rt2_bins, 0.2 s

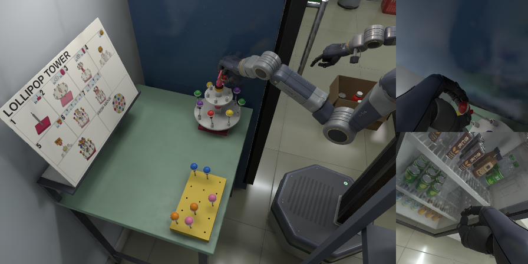R 261 -311 855, -2 -21 -98, 100 -7 0, 0, tips 33 78 95, 29 110 122, 6 40 64, -10 37 59, -22 38 55. L 603 82 957, 39 3 -92, -78 55 -30, 17, tips 15 -32 124, 24 -63 125, 6 -63 125, -10 -42 56, -22 -42 51. Base. Camera 303 864 1652, 30 -55 -78, -89 -46 -1

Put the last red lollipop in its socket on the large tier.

0 128 128 128 128 128 128 255 128 128 128 128 128 128 128 128 128 128 128 128 128 128 128 128 128 124 128 128 128 250 128 128 128 128 128 128 128 128 128 128 128 128 128 128 128 128 128 128
